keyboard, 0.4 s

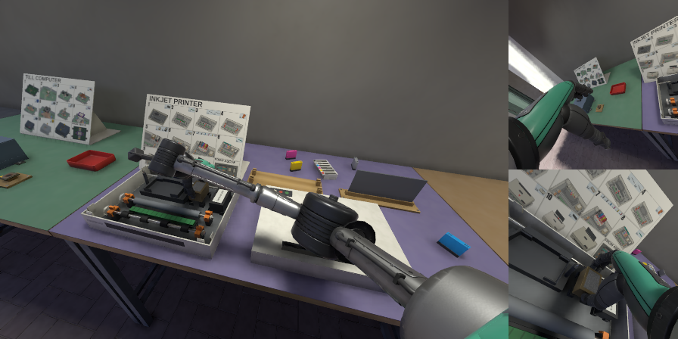R -156 377 447, 1 99 12, 22 -12 97, 50, tips 16 14 125, 24 79 125, 6 80 125, -10 42 56, -22 42 51. L -520 65 205, -12 94 32, 32 34 -89, 96, tips 15 12 123, 21 -106 124, 4 -106 125, -13 -107 122, -28 -104 102. Base. Camera 439, 3 56 83, 100 -6 0

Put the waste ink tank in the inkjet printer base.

R> d1 f10 w2 x15
